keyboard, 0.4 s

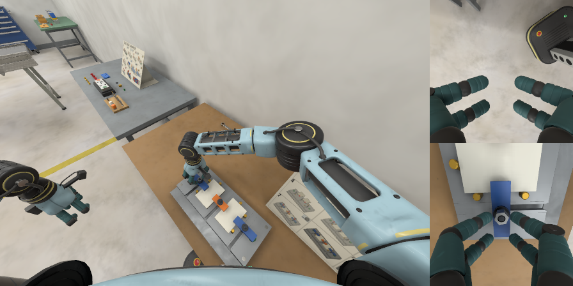R -78 586 299, 0 100 -1, -73 0 -68, 24, tips 19 -20 131, 19 20 131, -19 19 131, -19 -20 131. L -448 507 142, -1 100 0, 82 1 -58, 29, tips 19 23 109, 19 -23 109, -19 -23 109, -19 23 109. Base. Head 0 50. Camera 668, 0 76 64, 100 0 0

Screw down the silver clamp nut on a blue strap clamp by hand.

R> a2 s15 q50
